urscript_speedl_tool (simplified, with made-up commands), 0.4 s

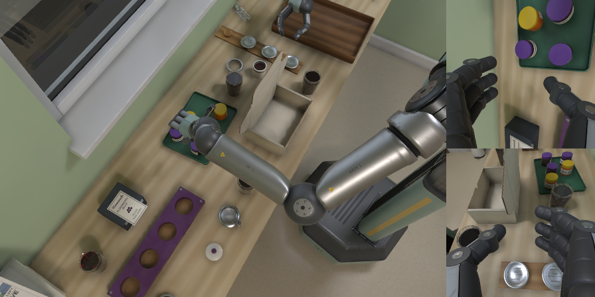R 245 1073 969, -38 50 -78, -90 1 44, 37, tips 0 -29 145, 23 26 146, 0 26 146, -23 26 146. L -125 1086 566, -33 83 45, 70 53 -48, 60, tips 0 40 145, 23 -38 146, 0 -38 146, -23 -38 146. Base. Camera 1288, 0 91 42, 100 0 0

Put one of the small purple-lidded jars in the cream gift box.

right: speedl(in_tool([0.000, 0.000, 0.000, 0.00, 0.00, 0.00]), a=5)
right: rq_move(179)
right: set_thumb([0.000, 0.000, 0.000])
right: set_index([0.000, 0.000, 0.000])
right: set_middle([0.000, 0.000, 0.000])
right: set_ring([0.000, 0.000, 0.000])
left: speedl(in_tool([0.000, -0.013, 0.146, 0.06, 0.01, -1.72]), a=5)
left: rq_move(133)
left: set_thumb([0.000, 0.000, 0.000])
left: set_index([0.000, 0.000, 0.000])
left: set_middle([0.000, 0.000, 0.000])
left: set_ring([0.000, 0.000, 0.000])
set_base([0.000, 0.000, 0.000])
